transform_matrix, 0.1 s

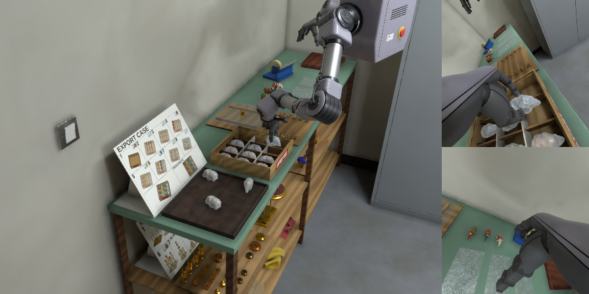R 507 -299 345, 0 0 -100, 100 0 0, 96, tips 15 -12 123, 26 105 124, 5 106 125, -16 106 122, -40 102 103. L 232 300 111, 3 -2 -100, -45 89 -3, 15, tips 14 -26 124, 22 -66 125, 5 -45 63, -12 -43 55, -28 -40 51. Base. Camera -829 1655 1081, 61 -60 -51, -70 -72 0
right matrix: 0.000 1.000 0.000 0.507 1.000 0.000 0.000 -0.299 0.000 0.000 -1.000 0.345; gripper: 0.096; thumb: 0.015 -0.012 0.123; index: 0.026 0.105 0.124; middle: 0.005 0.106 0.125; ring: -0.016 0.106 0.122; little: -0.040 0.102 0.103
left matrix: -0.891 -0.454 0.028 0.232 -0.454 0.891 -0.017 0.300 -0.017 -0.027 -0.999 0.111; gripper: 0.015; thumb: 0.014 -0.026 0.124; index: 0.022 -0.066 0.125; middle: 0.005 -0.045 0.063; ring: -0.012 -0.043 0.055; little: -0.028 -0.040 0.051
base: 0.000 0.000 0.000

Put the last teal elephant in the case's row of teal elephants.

left matrix: -0.891 -0.454 0.026 0.232 -0.454 0.891 -0.018 0.300 -0.015 -0.028 -1.000 0.105; gripper: 0.000; thumb: 0.018 -0.047 0.118; index: 0.020 -0.045 0.117; little: -0.028 -0.041 0.051
